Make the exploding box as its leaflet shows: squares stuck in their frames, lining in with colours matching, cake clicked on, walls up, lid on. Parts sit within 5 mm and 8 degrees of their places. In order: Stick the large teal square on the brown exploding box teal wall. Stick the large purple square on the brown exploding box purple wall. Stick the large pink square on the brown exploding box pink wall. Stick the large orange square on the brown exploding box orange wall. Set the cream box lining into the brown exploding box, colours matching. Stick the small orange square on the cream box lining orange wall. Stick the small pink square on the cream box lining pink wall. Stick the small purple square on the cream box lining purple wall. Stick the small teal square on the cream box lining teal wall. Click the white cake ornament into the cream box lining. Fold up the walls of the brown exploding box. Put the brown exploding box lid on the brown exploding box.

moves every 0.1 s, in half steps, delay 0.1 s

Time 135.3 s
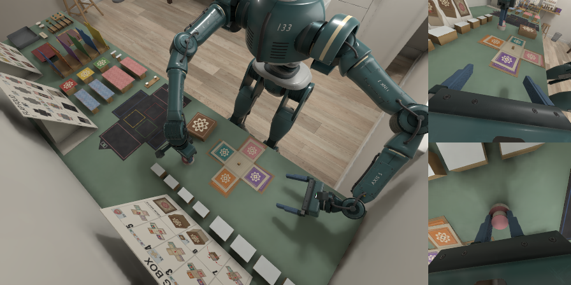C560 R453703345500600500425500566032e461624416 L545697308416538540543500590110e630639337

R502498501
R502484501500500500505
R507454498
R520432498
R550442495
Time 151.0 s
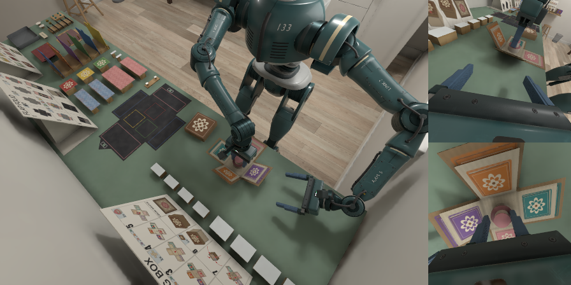C560 R506701338497600497424500565044e478629407 L544697309416537539542500591110e631638338

hold
R500500500
R501500498502500501500
hold
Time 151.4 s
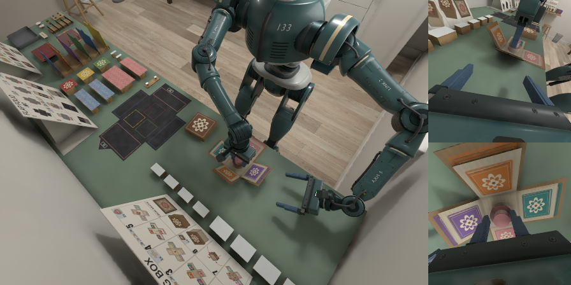C560 R507701338500600500423500564044e479630406 L544697309416537539542500591110e631638338

R500500500500500500500
R499500502
hold
hold
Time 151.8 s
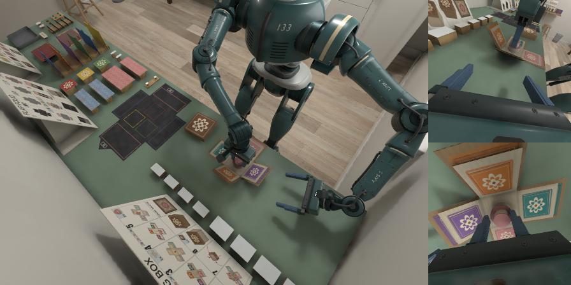C560 R507701338500600500423500564044e480630406 L544697309416537539542500591110e631638338

R498504506500502500500
R497508510
R498510508500502500500
R499508502
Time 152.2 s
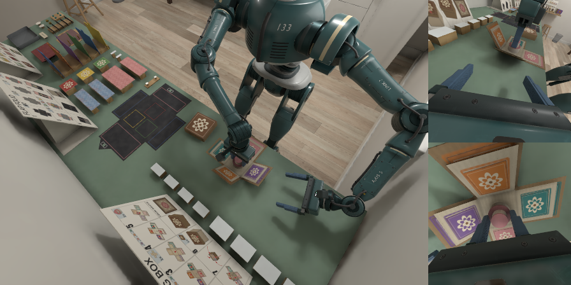C560 R506702339500600500424500565044e478630407 L544697309416537539542500591110e631638338

hold
R500502500500500500495
hold
R500502500500500500495
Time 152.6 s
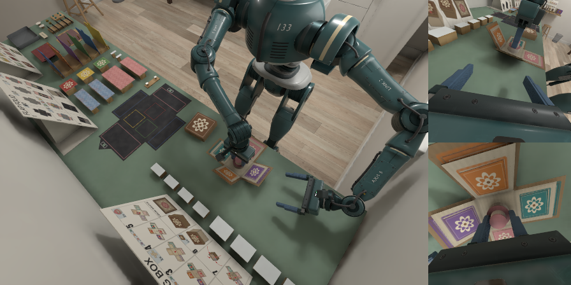C560 R506702340500600500424500565039e478631407 L544697309416537539542500591110e631638338

hold
R500502500500500500495
hold
R500502500500500500495
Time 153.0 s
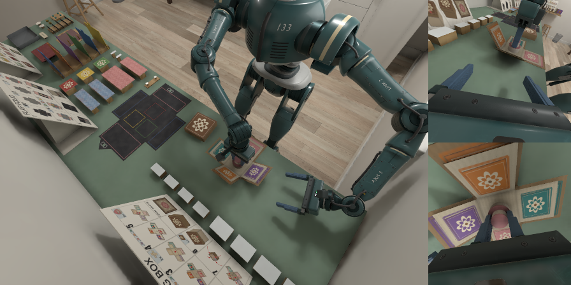C560 R506702340500600500424500565032e478631407 L544697309416537539542500591110e631638338

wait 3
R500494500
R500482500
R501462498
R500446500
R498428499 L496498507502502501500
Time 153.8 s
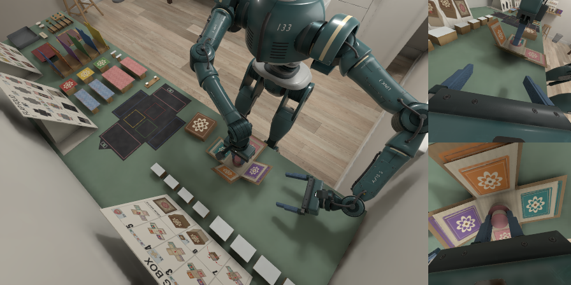C560 R506698339500600500424500565032e477628407 L544697309416537539542500591110e631638338

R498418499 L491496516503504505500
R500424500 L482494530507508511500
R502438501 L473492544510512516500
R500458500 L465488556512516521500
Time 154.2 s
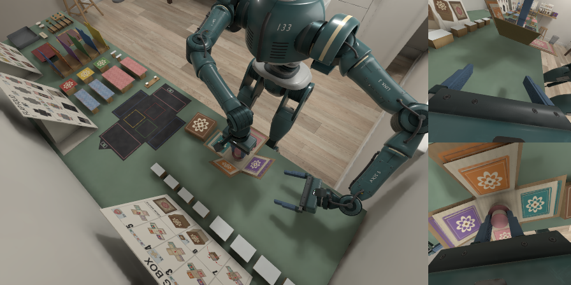C560 R506682339500600500424500565033e476620408 L542696312416533543545500589110e630639338

R498474499 L461486563516518522500
R500488500 L458484566517520525500
L456486570515520524500e469528492
L449486572514518521500e467524491
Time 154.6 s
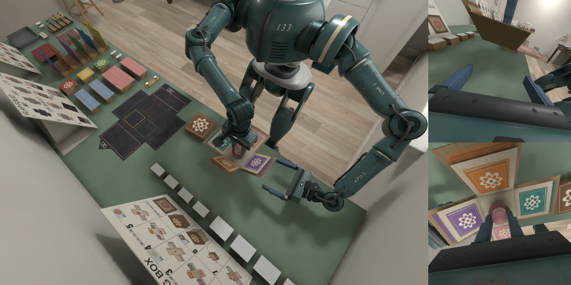C560 R506676340500600500424500565032e476616408 L534693325418514556556499583110e626645336

L442488574511514518500e466526493
L441492565507508511500e472522495
L447496552504504506500e478516497
L461498536
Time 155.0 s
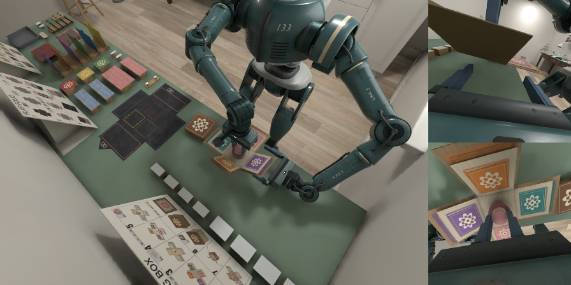C560 R506676340500600500424500565032e476616408 L522691340424499565565500576110e619650335

L476500522
L491500510
hold
hold
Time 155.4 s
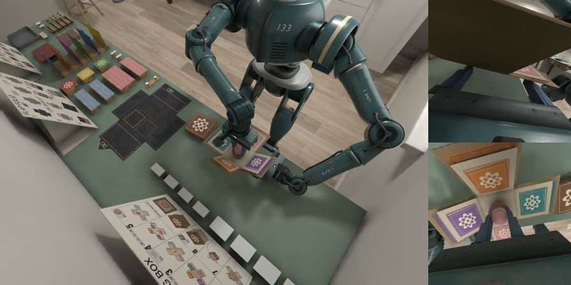C560 R506676340500600500424500565032e476616408 L516690346424497565565500576110e616652335

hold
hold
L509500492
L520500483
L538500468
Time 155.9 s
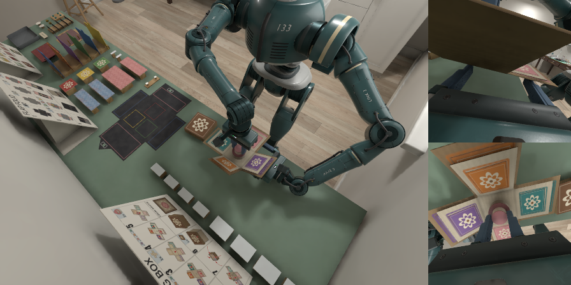C560 R506676340500600500424500565032e476616408 L518690344424497565565500576110e617651335

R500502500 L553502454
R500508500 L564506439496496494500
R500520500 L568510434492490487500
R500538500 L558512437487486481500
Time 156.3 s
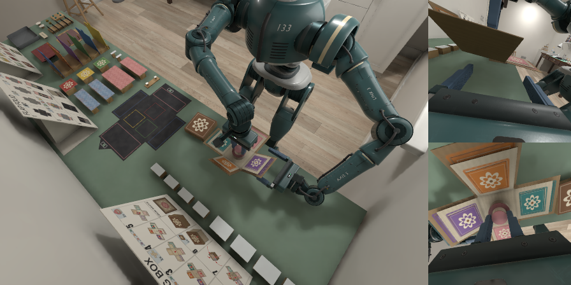C560 R506677339500600500424500565032e476617408 L530691334423501563563500577110e621649336

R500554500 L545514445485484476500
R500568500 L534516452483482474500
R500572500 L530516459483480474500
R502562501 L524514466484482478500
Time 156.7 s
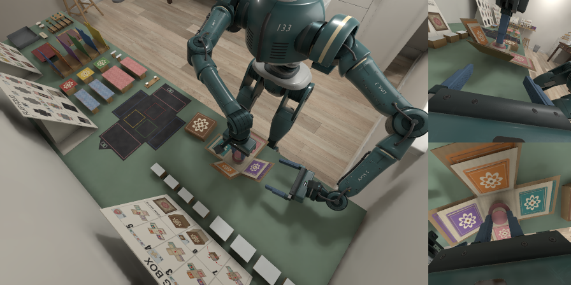C560 R506689339500600500424500565032e476623407 L539694322417522552553498585110e629642337

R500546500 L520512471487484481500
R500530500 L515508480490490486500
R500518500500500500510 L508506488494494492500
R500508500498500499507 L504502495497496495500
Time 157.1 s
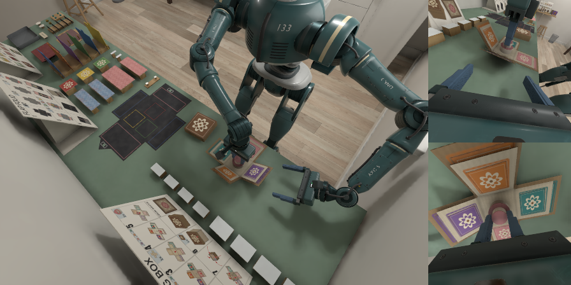C560 R506699339500600500424500565032e477629407 L543697317416536541544500590110e634638339

hold
R497500501500500500500
R500502500
R500508500
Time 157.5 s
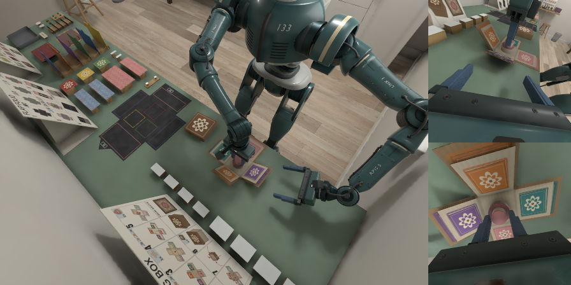C560 R506699340500600500424500565039e477629407 L543697317416538540543500590110e635637340

R498514499
R498516499
R501514498
hold
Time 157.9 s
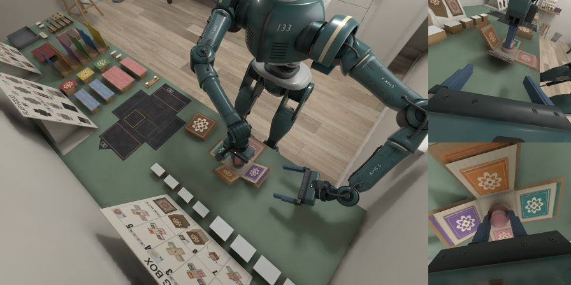C560 R506702339500600500424500565039e478631407 L543697317416538540543500590110e635637340

R500502500
hold
R500502500500500500495
hold
R500502500500500500495
R500502500500500500495
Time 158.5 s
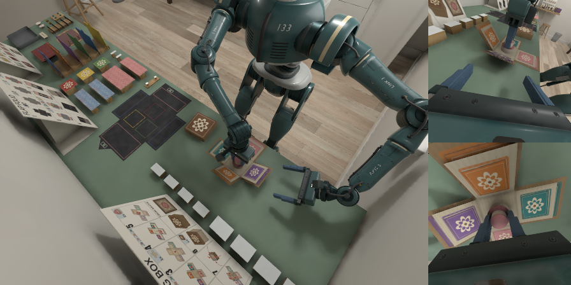C560 R506702339500600500424500565034e478631407 L543697317416538540543500590110e634637340

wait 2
R501504498
R501508498499500497495
R500510500
R500512500
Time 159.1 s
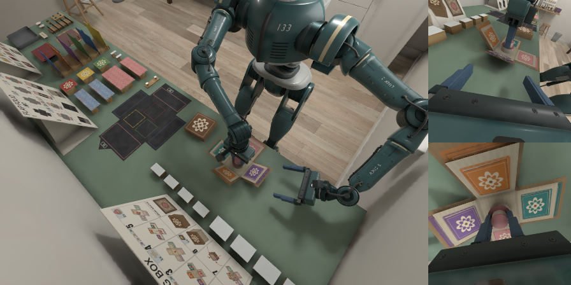C560 R506702339500600500424500565032e478631407 L543697317416538540543500590110e634637340

R500514500
hold
hold
hold
R500514500500500500500 L499502497
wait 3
R500504500
R500494500
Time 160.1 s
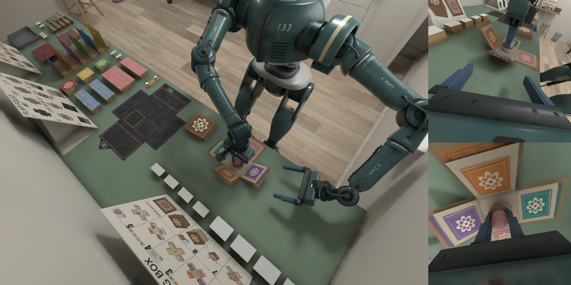C560 R506702339500600500424500565032e478631407 L543697317416538540543500590110e634637340

R500474500 L499500497
R500450500
R500428500
R500414500 L499500502
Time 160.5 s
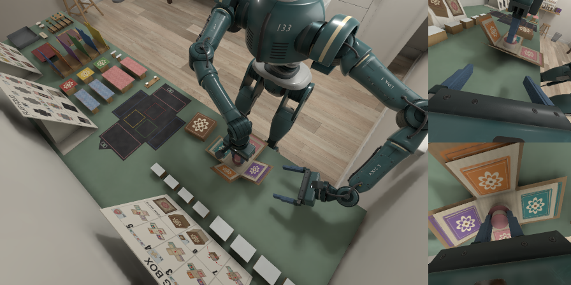C560 R506695339500600500424500565032e477628407 L543697316416538540543500590110e634637340

R500416500 L496498507503504503500
R500428500 L492496512504506508500
R500450500 L480492523508510513500e482508490
R498470499 L472488535513514519500
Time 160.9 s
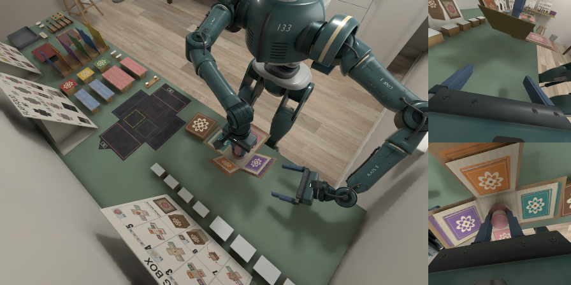C560 R506678339500600500424500565032e476619408 L541696318416534543546500589110e633638339

R498488499 L465486543515518524500
L461486548519520527500
L452482558519522527500
L443482566517520526500
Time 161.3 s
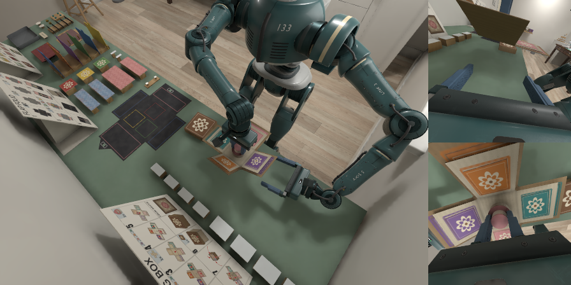C560 R506676339500600500424500565032e476617408 L534693328419512557558499582110e627643337

R500500500 L437488566513514519500
L439492560509508511500
L452494545503504505500e475510494
L470498526
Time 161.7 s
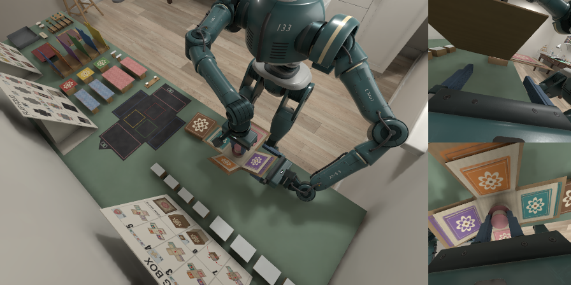C560 R506676339500600500424500565032e476617408 L521690341424498565565500576110e619651335

L486500512500500500500
hold
hold
hold
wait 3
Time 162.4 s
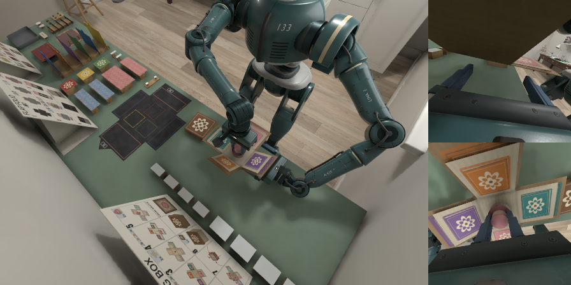C560 R506676339500600500424500565032e476617408 L518690343425498566566500576110e617651335

L502500501
hold
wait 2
R500508500 L502494501506500494500
R502516501 L502488501514502488500
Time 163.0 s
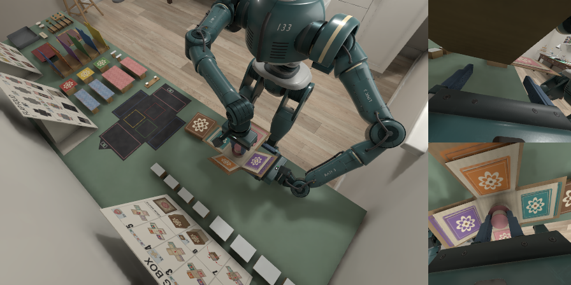C560 R506676339500600500424500565032e476617408 L518690343424498566566500576110e617651335

R502520501 L500490500520502483500
R502518501 L496494499521500481500
R500516500 L494496494521500481500
R500514500 L492496491520500483500
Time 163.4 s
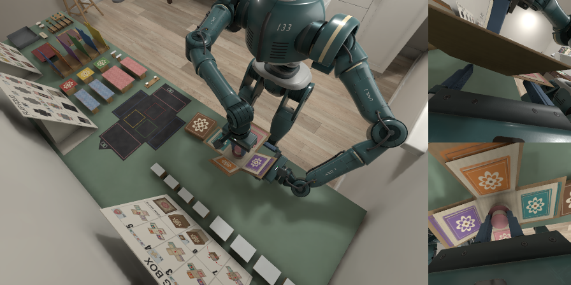C560 R506679339500600500424500565032e476619408 L518689343425498566565483574110e617650334

R500512500 L489498488519500485500
R500508500 L488498486515498486500
R502506501 L488498486512498489500
R501504503 L486500485509500492500
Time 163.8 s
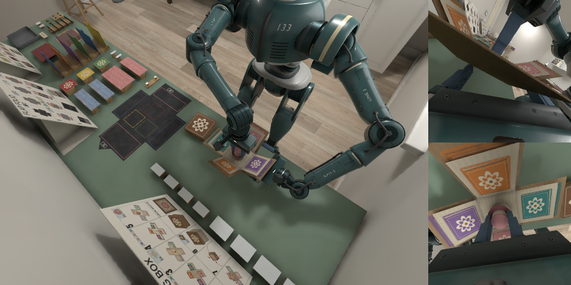C560 R506682339500600500424500565032e476620408 L516688341425498566562466570110e615649333

R502504501 L486502485
R500502500 L488504486
L489502488497498501500
L491502489494498504500
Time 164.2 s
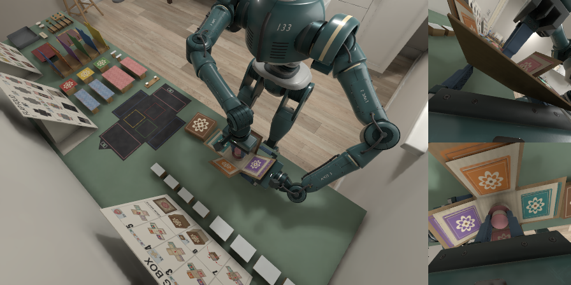C560 R506683339500600500424500565032e476620407 L514688338425498566561461569110e611650333

R500500500 L492500491491500508500
R500502500 L494500494491500510500
hold
L498500499497500501500
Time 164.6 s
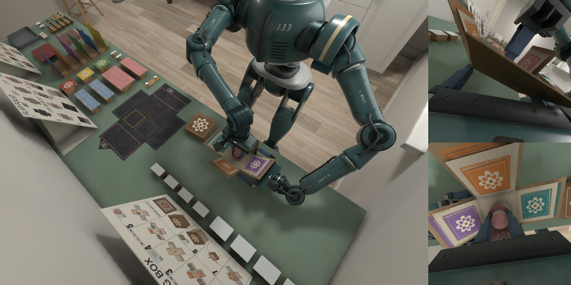C560 R506683339500600500424500565032e476620407 L512688336425497566563468571110e609651332

L500500500
hold
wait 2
R502498501
hold
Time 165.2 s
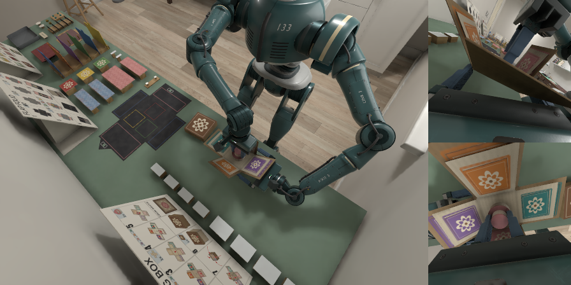C560 R506683339500600500424500565032e476621407 L512688336425498566563469571110e609652332

hold
hold
R501502503 L498500499492500506500
R501508503 L496500501486500512500
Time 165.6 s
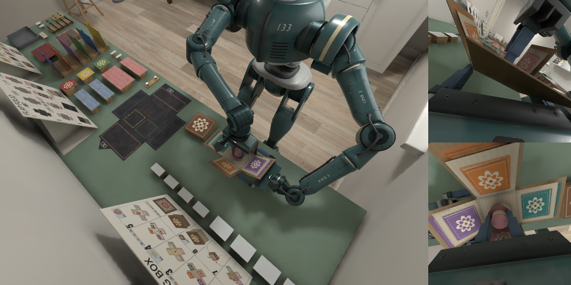C560 R506683339500600500424500565032e476620407 L512688336425497566563469571110e609651332

R500512500 L493502502483500513500
R500516500 L491504503483500513500e494498498
R500518500 L489504507483500513500
R502520501 L489502509483500513500
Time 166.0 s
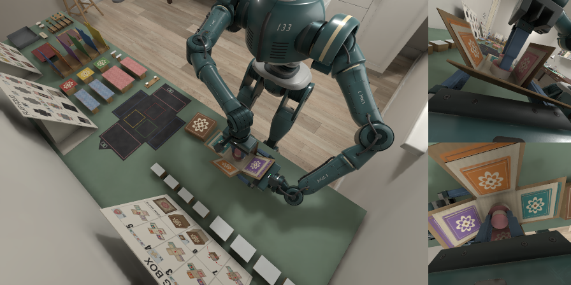C560 R506685339500600500424500565032e476622407 L511689336425498566565483574110e608652332

R500522500 L490504511484500510500
R500524500 L489508513486500506500
R500526500 L487510515489500503500
R501526498 L484514516490500499500
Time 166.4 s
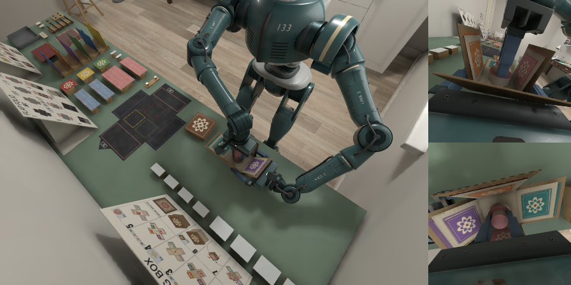C560 R506690340500600500424500565032e476624407 L509690339425501566566497575110e608653332

R503528499 L482522515490500492500
R502530501 L482526515489500488500
R500530500 L483528513488500486500
R500528500 L486528512489500488500
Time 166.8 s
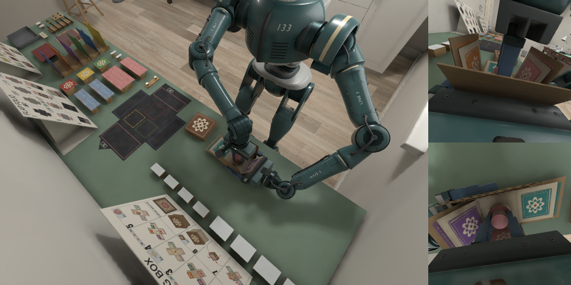C560 R506696339500600500424500565032e477628407 L505694342426509566566500575110e606653332

R500524500 L488526511491500489500
R500520500 L491520510492500491500
R500516500 L492512506494500494500
R500512500 L494508504
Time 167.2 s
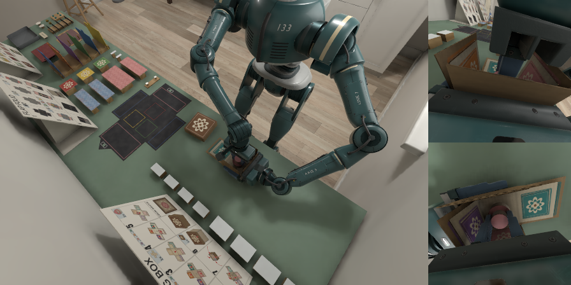C560 R506701339500600500424500565032e478631407 L502699344427519565567500575110e604652331

R500510500
R500510500 L499502502
hold
L500502500500500500495
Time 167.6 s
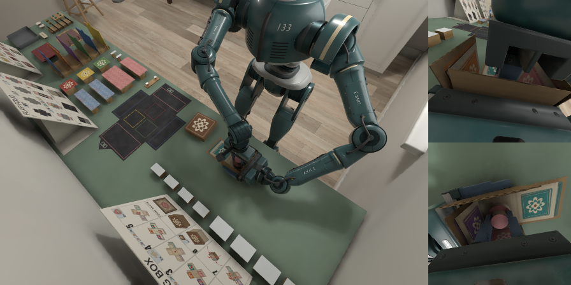C560 R506702339500600500424500565032e478631407 L502700345427521565567500575110e604652331

hold
L500502500500500500495
hold
L499502497500500500495
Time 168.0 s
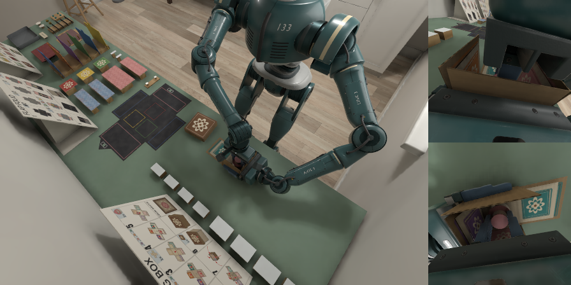C560 R506702339499600500424500565032e478631407 L502700345427521565567500575101e604652331

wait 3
L497502497500498500495
hold
hold
R500504500
R500498500501500498510
R500496500
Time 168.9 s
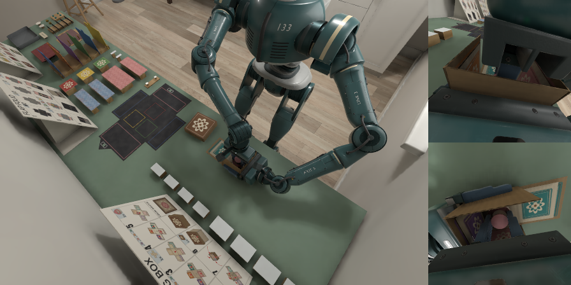C560 R506702339499600500424499565032e478631407 L502700345427521565567500575100e604652331

L501502498
hold
R500498500
R500488500
